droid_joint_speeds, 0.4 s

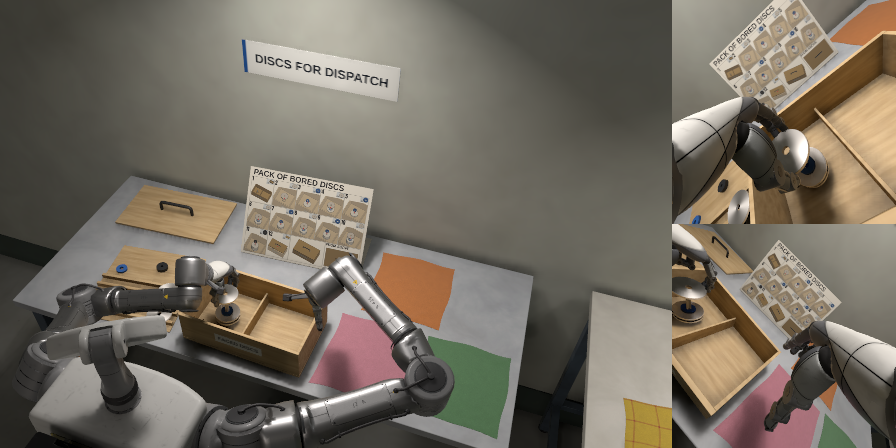R joints 68 74 -52 115 -107 70 -138, 576 -211 232, 0 0 -100, 95 30 0, 104, tips 9 -10 133, 25 112 135, 6 113 135, -11 113 131. L joints 49 38 -52 124 29 -97 70, 613 95 131, 3 1 -100, -100 8 -3, 68, tips 12 -8 134, 26 -92 136, 6 -92 135, -11 -47 60. Torso joints 690. Base. Camera -433 -581 1539, 70 23 -68, 33 -95 2

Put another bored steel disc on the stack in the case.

[0.00, 0.00, 0.00, 0.00, 0.00, 0.00, 0.00, 0.00, 0.000, 0.000, 0.000, 0.000, 0.000, 0.000, 0.000, 0.000, 0.000, 0.000, 0.000, 0.000, -0.03, -0.01, -0.02, -0.02, -0.04, 0.03, 0.00, 0.49, -0.002, 0.000, 0.000, 0.000, 0.000, 0.000, 0.000, 0.000, 0.000, 0.000, 0.000, 0.000, 0.000, 0.000, 0.000, 0.000]
